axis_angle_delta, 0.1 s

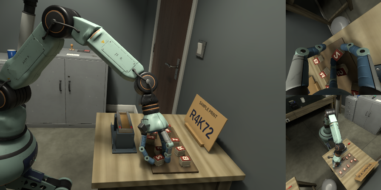R 550 -263 42, 26 -45 -85, -42 74 -52, 45, tips 0 -30 146, 26 15 146, -26 15 146. Base. Camera 385 -788 458, 14 93 -35, 99 -10 12

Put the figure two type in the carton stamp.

position: 0.0 0.0 -0.1; thumb: 0.0 0.0 0.0; index: 0.0 0.0 0.0; middle: 0.0 0.0 0.0
base: 0.0 0.0 0.0
